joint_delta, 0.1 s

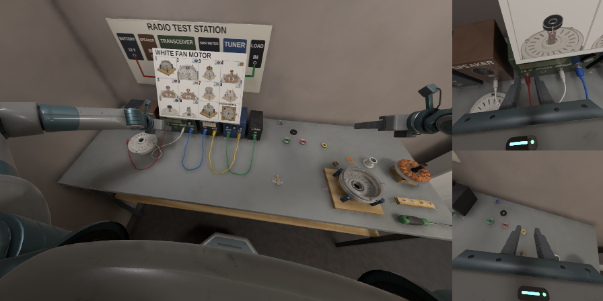R joints 110 79 -119 113 -113 42 34, 645 -470 230, 65 12 -75, 18 -98 0, 37. L joints 86 65 -118 106 -143 41 73, 665 438 54, 60 1 -80, 1 -100 0, 37. Torso joints 747. Base. Camera 127 11 662, 58 9 -81, 15 -99 0

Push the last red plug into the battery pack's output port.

R500501500501499501500500 L532540504559520535477500 B500500500
